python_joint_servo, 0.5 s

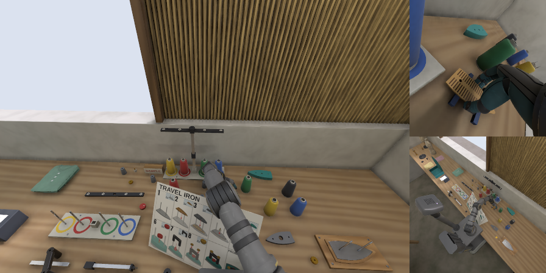R joints -30 74 -23 58 -15 62 116, 572 55 797, 0 0 -100, 5 -100 0, 42, tips 13 12 104, 18 67 105, 3 66 105. Torso joints 584. Base. Camera 27 163 1575, 80 3 -59, 4 -100 0
arm.servo_j([-0.524, 1.293, -0.401, 1.015, -0.254, 1.086, 2.032])
arm.gripper.move(0.042)
arm.move_thumb(0.013, 0.012, 0.104)
arm.move_index(0.018, 0.067, 0.105)
arm.move_middle(0.003, 0.066, 0.105)
torso.move(0.584)
base.move(0.000, 0.000, 0.000)

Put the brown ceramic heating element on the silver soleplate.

arm.servo_j([-0.544, 1.165, -0.416, 1.094, -0.262, 1.124, 1.992])
arm.gripper.move(0.027)
arm.move_thumb(0.015, 0.040, 0.097)
arm.move_index(0.017, 0.048, 0.101)
arm.move_middle(0.003, 0.057, 0.102)
